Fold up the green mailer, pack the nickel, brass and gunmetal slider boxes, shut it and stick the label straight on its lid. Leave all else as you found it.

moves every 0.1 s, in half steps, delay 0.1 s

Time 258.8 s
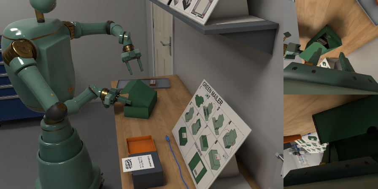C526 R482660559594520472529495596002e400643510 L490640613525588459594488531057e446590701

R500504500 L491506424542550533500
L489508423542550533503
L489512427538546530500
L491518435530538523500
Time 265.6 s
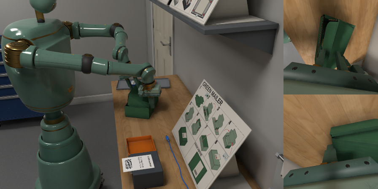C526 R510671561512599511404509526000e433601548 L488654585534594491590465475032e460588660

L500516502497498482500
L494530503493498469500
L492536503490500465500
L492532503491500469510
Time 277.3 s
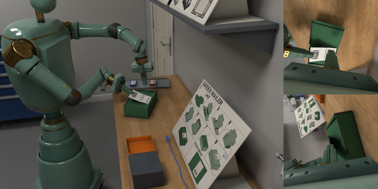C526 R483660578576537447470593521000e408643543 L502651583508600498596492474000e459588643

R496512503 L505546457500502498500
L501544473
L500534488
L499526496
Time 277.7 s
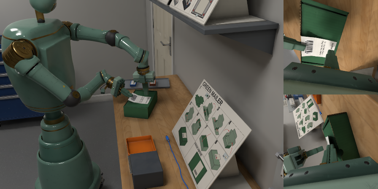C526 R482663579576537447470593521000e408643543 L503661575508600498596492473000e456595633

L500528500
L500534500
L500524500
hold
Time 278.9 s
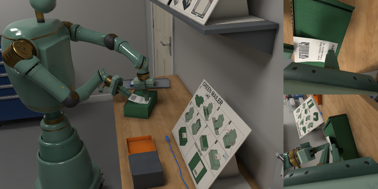C526 R478661580577538448468592521010e406645543 L503667575509600498596491473000e455598632

R475482474507484515503 L494476501
R479476463507478519500 L465478508e517476542
R480474457510474521503 L436494519
R484472454510474523500 L450518517
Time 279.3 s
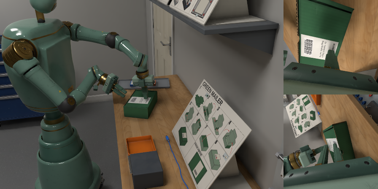C526 R472656573578550462455587521020e403647528 L498664576509600498596491473000e458594640

R487472451510476523506 L481532507
R492470443510480525500e494482432 L496526501
R492468432508486525508e493480436 L498508500
R498464419508492523500 L498492500
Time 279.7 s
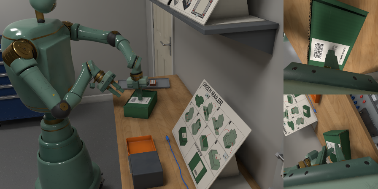C526 R469649562573565479438576518034e401643513 L494667577509600497596490473000e458596642

R501462411506496523507 L492478501
R503462410506500523500 L463478510
R502466416506502523503 L438494519
R501474437503500518500 L452518516
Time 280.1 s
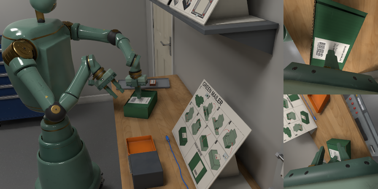C526 R469643546563576484427565519041e400640505 L490664578509600498596491473000e459593645

R501484457502500512500 L481532507500500502500
R500492478 L496524501
hold
hold
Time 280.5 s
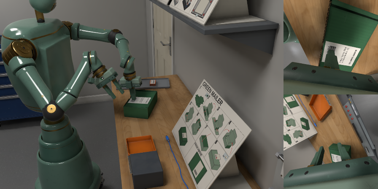C526 R469639536556582486421557520044e400637500 L484667580509600497596491473000e459595648

R502500500
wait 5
R502500500
hold
hold
hold
L500492500
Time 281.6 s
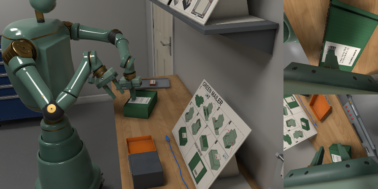C526 R470639536556582486421557520044e400637500 L484667580509600498596491473000e459595648

L500474502500500500510
L504466510498500500509
L506470523496500501529
R498500502 L511466543492500501500
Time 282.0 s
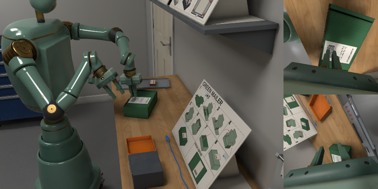C526 R470639535556582486421557520044e400637500 L485662582509600496596491473016e460592652

L519456560490500500536
L522450569488500500500
L523446571488500502523
L523444571488500502500
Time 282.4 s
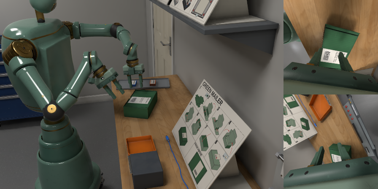C526 R470639536556582486421557520044e400637500 L490651596509599488596488474075e459587670

L525444571488500502521e483474578
L524446569488500502500
L521452563490500502508
L515464550492498501500
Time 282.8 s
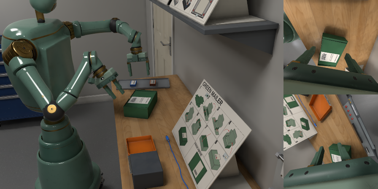C526 R470639536556582486421557520044e400637500 L494641609508598480596487475104e456584682

L510476533494498501500
L504488513
L501496504
hold
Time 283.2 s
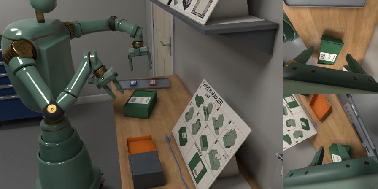C526 R470639536556582486421557520044e400637500 L496637615508597476596486476104e453582689

hold
hold
hold
hold
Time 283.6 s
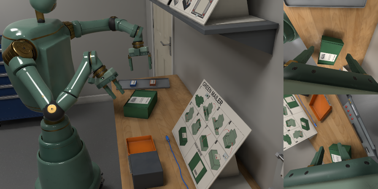C526 R470639536556582486421557520044e400637500 L496637616508597477596487476104e453582689

hold
hold
hold
hold
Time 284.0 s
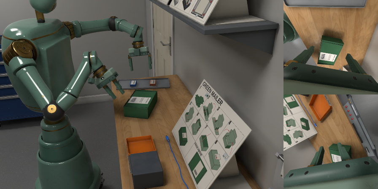C526 R470639536556582486421557520044e400637500 L496637616508597477596487476104e453582689

done
